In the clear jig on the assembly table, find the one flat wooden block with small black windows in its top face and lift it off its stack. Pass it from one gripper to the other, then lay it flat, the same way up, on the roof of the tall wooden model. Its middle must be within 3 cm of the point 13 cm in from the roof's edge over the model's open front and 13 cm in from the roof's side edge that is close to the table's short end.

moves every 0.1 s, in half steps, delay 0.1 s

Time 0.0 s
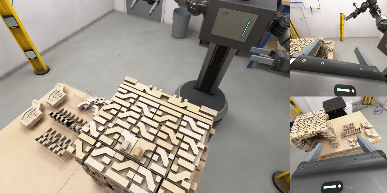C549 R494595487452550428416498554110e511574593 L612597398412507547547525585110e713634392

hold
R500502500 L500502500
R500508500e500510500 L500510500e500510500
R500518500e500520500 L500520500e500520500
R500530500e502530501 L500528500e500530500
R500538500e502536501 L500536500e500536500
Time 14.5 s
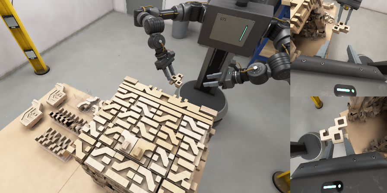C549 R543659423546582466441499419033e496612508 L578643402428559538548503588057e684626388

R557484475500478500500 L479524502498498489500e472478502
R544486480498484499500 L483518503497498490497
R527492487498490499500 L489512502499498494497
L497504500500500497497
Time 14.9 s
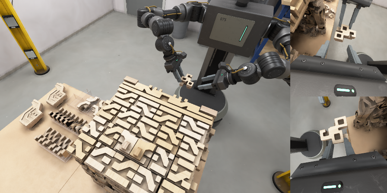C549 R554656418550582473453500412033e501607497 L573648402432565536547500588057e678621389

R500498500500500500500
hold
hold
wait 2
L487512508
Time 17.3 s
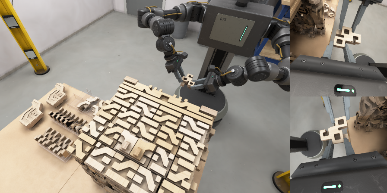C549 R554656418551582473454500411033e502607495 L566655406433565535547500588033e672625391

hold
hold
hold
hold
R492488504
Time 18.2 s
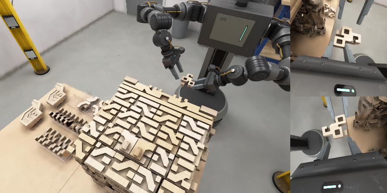C549 R549649421551582473454499411055e501601499 L566654406432565534545500589033e672625391

R441476541e484472550 L494434481500472500500
R449486537 L490424473500466500500
R458492531 L490424466500462500500
R470494521e493486527 L489432457500462500500
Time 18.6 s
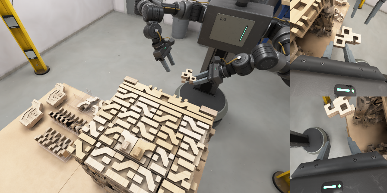C549 R537645429551582473454499411055e497596509 L564641401427565519525500597033e672619391

R485498511 L484440450499462502500
L483452441500462500500
L480462434500460500500
L479470426500460500500
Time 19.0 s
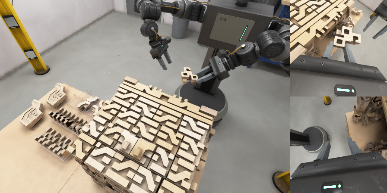C549 R534644431551582473454499411055e497594513 L561629390424565499498500600033e670609392

L476480419499460502500
L477488412499460502500
L476496407500460500500
L474498405500460500500
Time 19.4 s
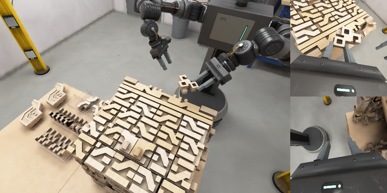C549 R534644431551582473454500411055e497594513 L556625373427565477470500595033e664603394

L475502408498460499500
L477502412497462500500
L479506419497466500500
L484514430499470502500
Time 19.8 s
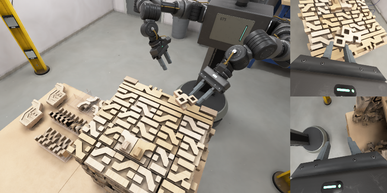C549 R534644431551582473454500411055e497594513 L551626355436565459445499584033e652598401

L485526442497474500500
L489534457497478500500
L494536474498486499500
L499530484500492500500
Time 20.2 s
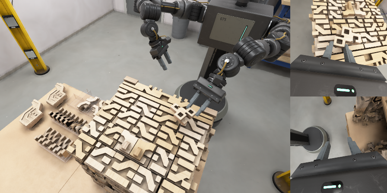C549 R534644431551582473454500411055e497594513 L548631344444565448432500573033e640597409

hold
hold
hold
hold
L500502500
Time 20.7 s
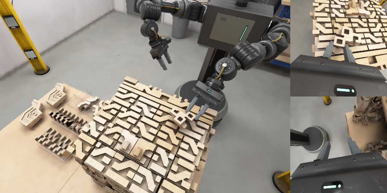C549 R534644431551582473454500411055e497594513 L548634343446565447430500572033e638599411

L500508500
L500510500
L500510500
L500510500
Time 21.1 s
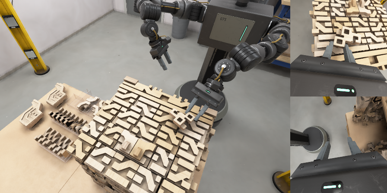C549 R534644431551582473454500411055e497594513 L548636342446565447430500572033e639600410

L500512500
L500512500
L500510503
L500508503
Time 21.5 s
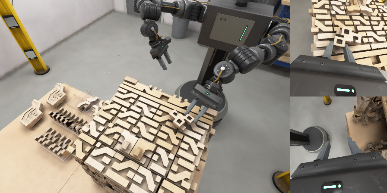C549 R534644431551582473454500411055e497594513 L548638342445565447430500572033e639602409

L500506500
L501504498
hold
L500500500
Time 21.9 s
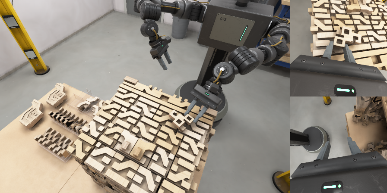C549 R534644431551582473454499411055e497594513 L548639343445565447430500572033e640603408

hold
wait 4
L501500498500500500522
hold
hold
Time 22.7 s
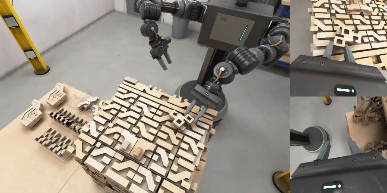C549 R534644431551582473454500411055e497594513 L548639343445565447430500572033e640603409

hold
hold
hold
L507492507
L517478517
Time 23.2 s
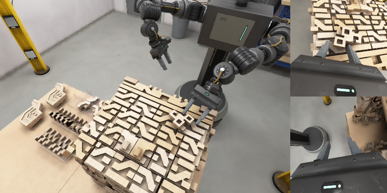C549 R534644431551582473454500411055e497594513 L548639342445565447430500572055e640603409

L530462526
L536450533
L536446533
L530446531
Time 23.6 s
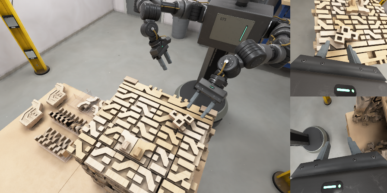C549 R534644431551582473454500411055e497594513 L553632347445565447430500572055e649601403

L525452527
L521458522
L517470514
hold
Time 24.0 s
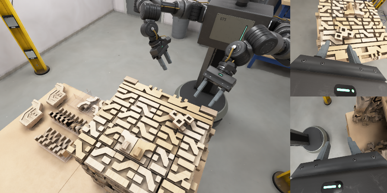C549 R534644431551582473454500411055e497594513 L559622353445564447430500572055e654596401

hold
L499502502
hold
hold
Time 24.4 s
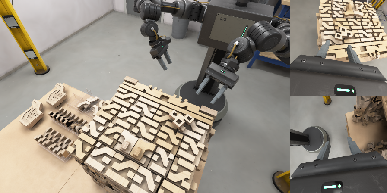C549 R534644431551582473454500411055e497594513 L560620354445565447430500572055e655594400

hold
hold
hold
hold
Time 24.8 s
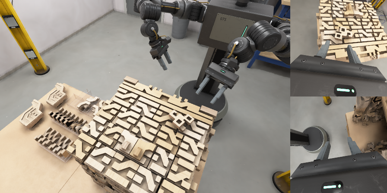C549 R534644431551582473454500411055e497594513 L560620354445565447430500572055e655594401

hold
hold
hold
hold
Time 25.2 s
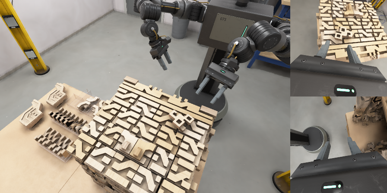C549 R534644431551582473454500411055e497594513 L560620354445565447430500572055e655594401

done
